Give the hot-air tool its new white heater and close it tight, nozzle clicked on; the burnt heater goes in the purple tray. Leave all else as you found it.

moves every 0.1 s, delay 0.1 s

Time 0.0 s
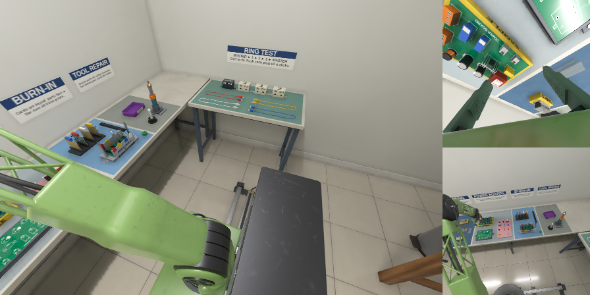C546 R263662302470595489562511422104e362519299 E430545

hold
R501493501501497500500
R502482501503493501500
R506469503505489502500
R510462505507486503500
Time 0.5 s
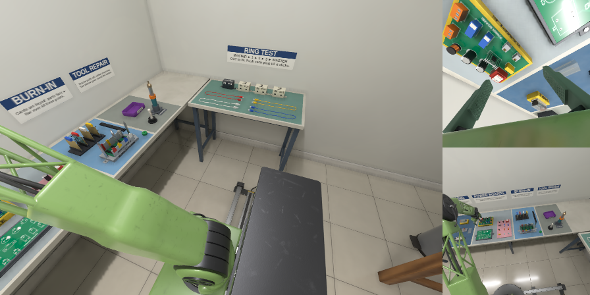C546 R264657302469595490567514427104e364517299 E430545

R515459508508484503500
R518459508508483502500
R520460509508482502500
R522460510509482502500
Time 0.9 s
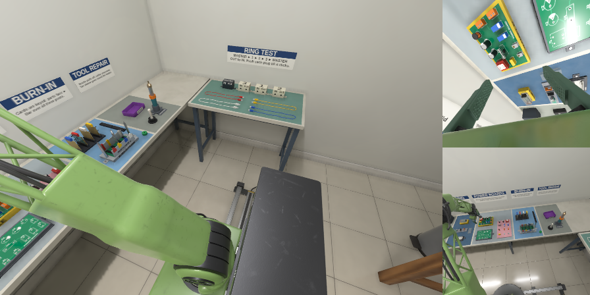C546 R271640305468594493581524447104e376506298 E430545

R524461511509483501500
R524463511509483501500
R525464512508483501500
R527464512508483501500
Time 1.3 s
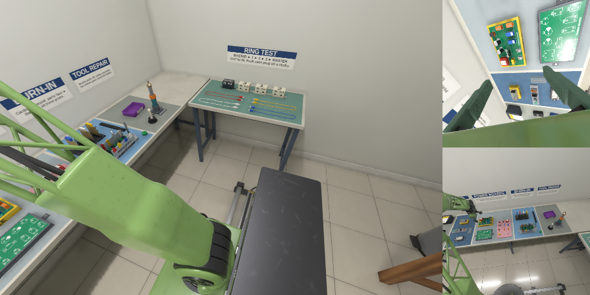C546 R281624310467594497591531474104e391495298 E430545

R527464512509483501500
R527465512509483501500
R527465512509483501500
R528466513509484500500
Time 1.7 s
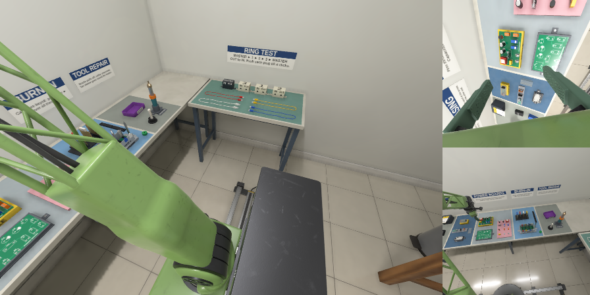C546 R292608315465594500594535502104e407485298 E430545

R529466513509484500500
R529466514509483500500
R529467513509483500500
R530468513509483499500
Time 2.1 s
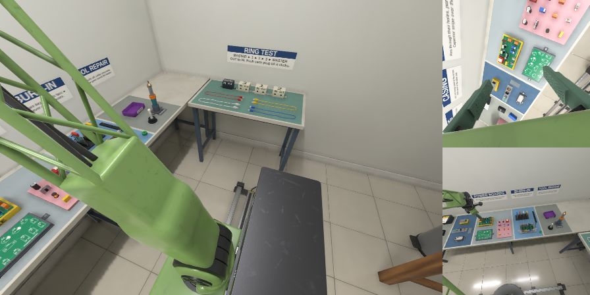C546 R305594321464593504589533530104e423477297 E430545

R530468514509484499500
R530467514509484500500
R529467513509483500500
R530468513509483499500
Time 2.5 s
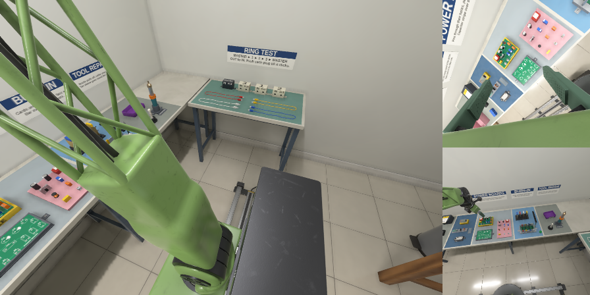C546 R318580326462592508579528555104e440471296 E430545

R531469513509484498500
R531469514510484498500
R531469515510483499500
R531469514510483499500
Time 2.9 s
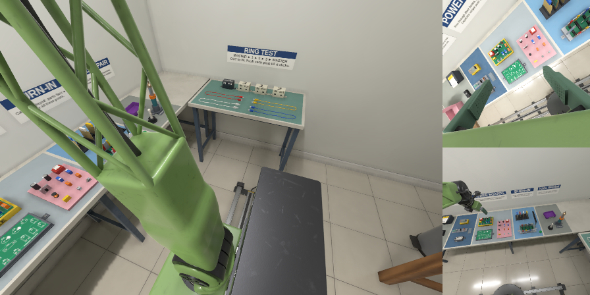C546 R331566332462592511563517576104e456467294 E430545

R531469514509484498500
R530471513509485498500
R525476512508487498500
R519482508506491499500
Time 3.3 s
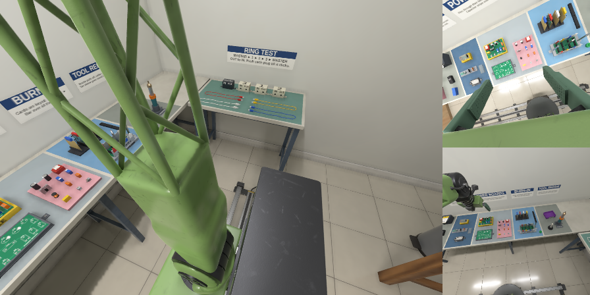C546 R344554338461591514543504590104e471465290 E430545

R510491505503495499500
hold
hold
hold
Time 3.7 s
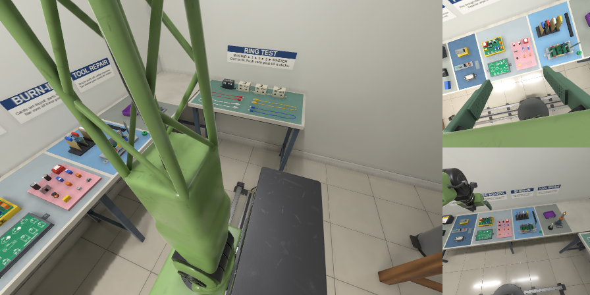C546 R348550340461591515537500593104e477465288 E430545

R500499500
B500498500
B500493499
B500486498
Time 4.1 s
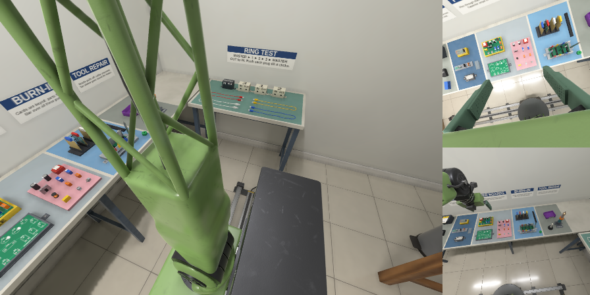C546 R348550340461591515537500593104e477465288 E430545

B500479496
B500473495
B500466495
B500460494
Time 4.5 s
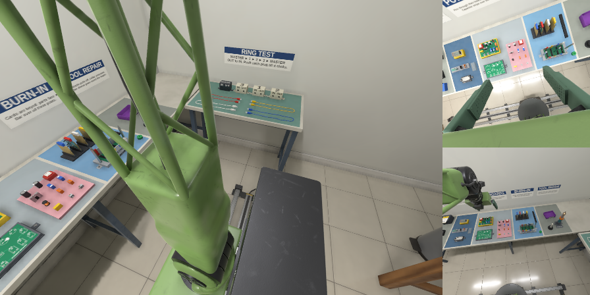C546 R348550340461591516537500593104e476465287 E430545

B500454493
B501450492
B501445491
B501441490
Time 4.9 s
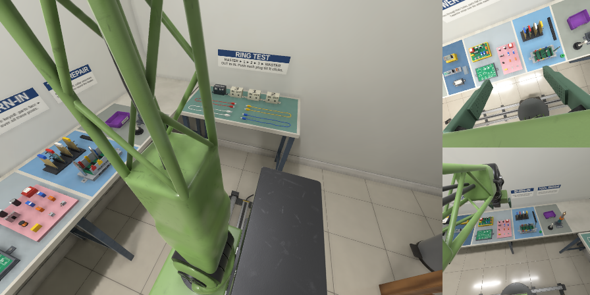C546 R348550340461591515537500593104e476465286 E430545

B502437490
B503435490
B503432489
B503431489
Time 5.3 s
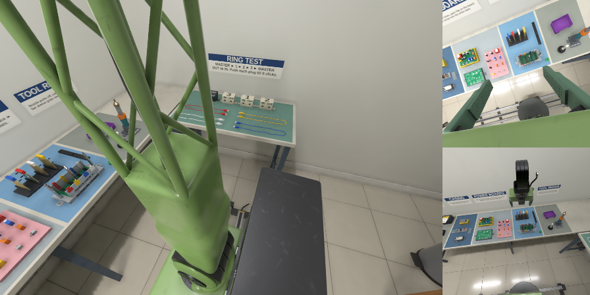C546 R348550340461591515537500593104e476465285 E430545

B504430489
B505431489
B506431488
B506432489
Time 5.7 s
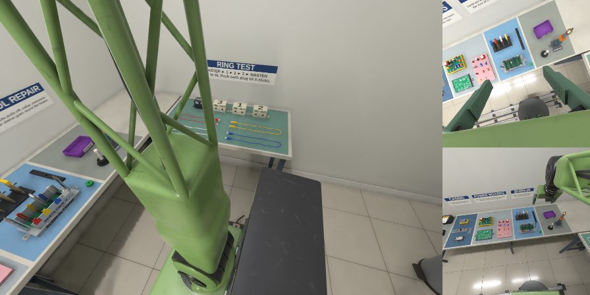C546 R348550340461591515537500593104e476465285 E430545

B506434489
B506437490
B507441490
B507445491
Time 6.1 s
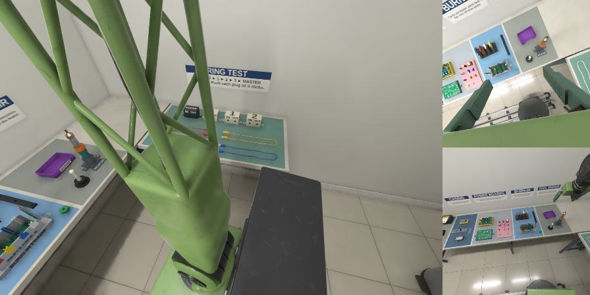C546 R348550340461591515537500593104e476465285 E430545

B506450492
B506455493
B506460494
B505466494
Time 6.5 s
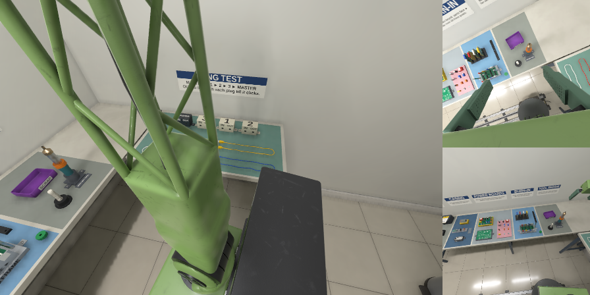C546 R348550340461591515537500593104e476465286 E430545

B504472495
R500500499 B503478496
B502485498
B501492499
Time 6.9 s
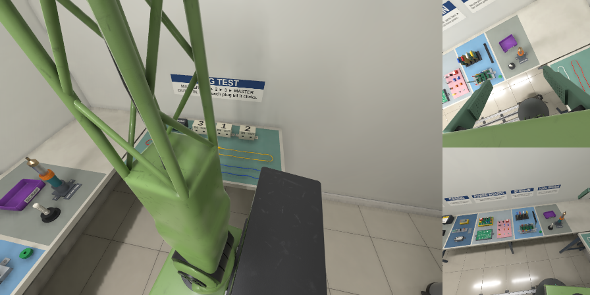C546 R348550340461591515537500593104e477465287 E430545

hold
hold
hold
hold
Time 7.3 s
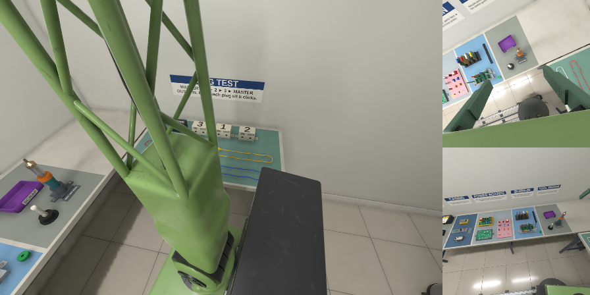C546 R348550340461591515537500593104e477465288 E430545

hold
R500501500
R500504500e500504500
R500508500e500509500
R500513500e500514500
R500517500e500518500
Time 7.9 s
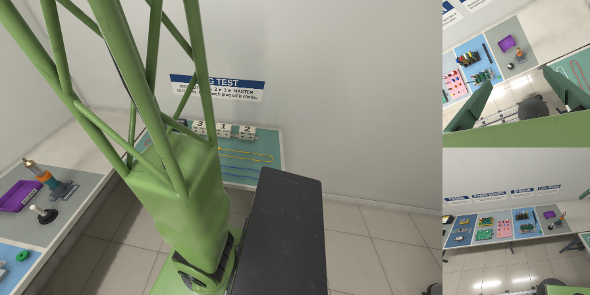C546 R348550340461591515537500593104e477465288 E430545

R500521500e500521500
R500524500e499522500
R500526500e499521500
R500525500e499521500
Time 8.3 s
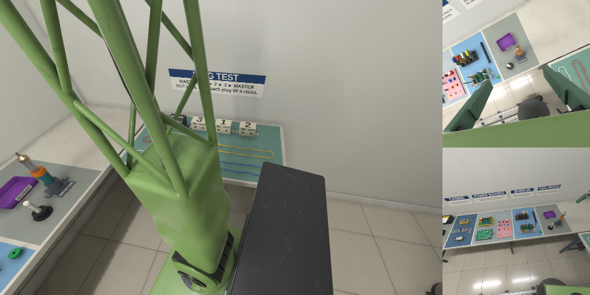C546 R348550340461591515537500593104e477465288 E430545

R500523500e500521500
R500521500e500521500
R500521500e500521500
R500520500e500521500
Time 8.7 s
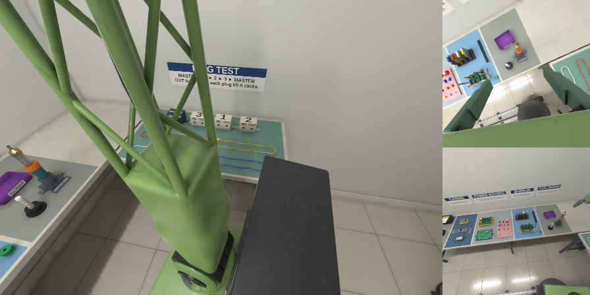C546 R348552340461591515537500593104e476465289 E430545

R500520500e500521500
R500520500e500521500
R500521500e500521500
R500521500e500521500
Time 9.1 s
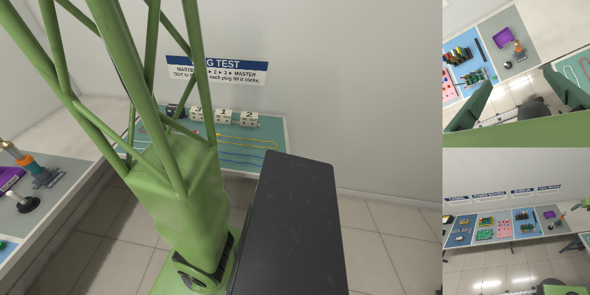C546 R348552340461591515537500593104e476465289 E430545

R500520500e500521500
R500521500e500521500
R500520500e500521500
R500521500e500521500
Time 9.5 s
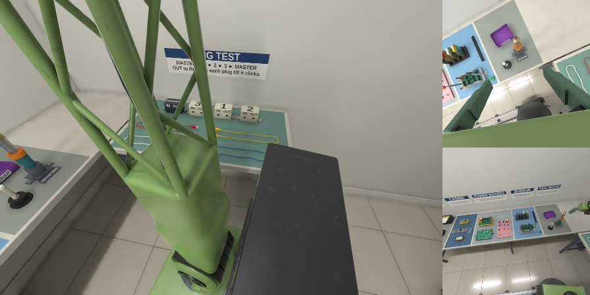C546 R348552340461591515537500593104e476465289 E430545

R500522500e500521500
R500521500e500521500
R500520500e501521500
R500521500e500521500
